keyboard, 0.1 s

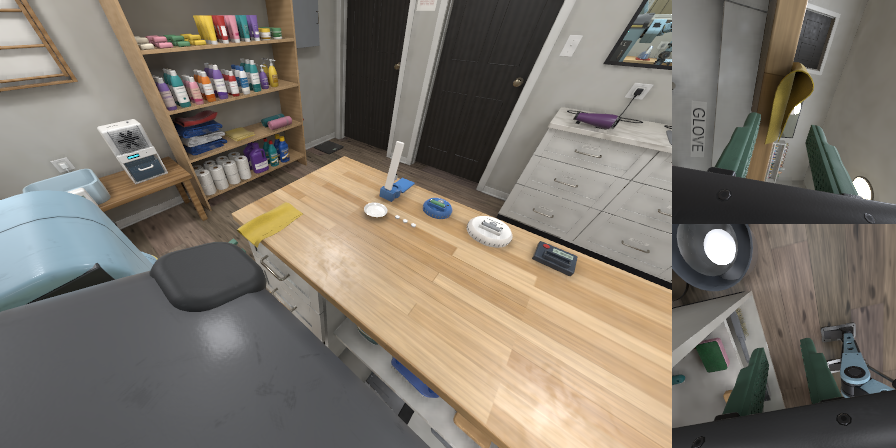R 443 573 -277, 1 100 -1, -67 0 -74, 31. L -301 537 486, 65 -23 72, -15 -97 -17, 44. Base. Head 42 42. Camera 1372, 0 67 74, 100 0 0

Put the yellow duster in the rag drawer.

L> d4 r2 w5
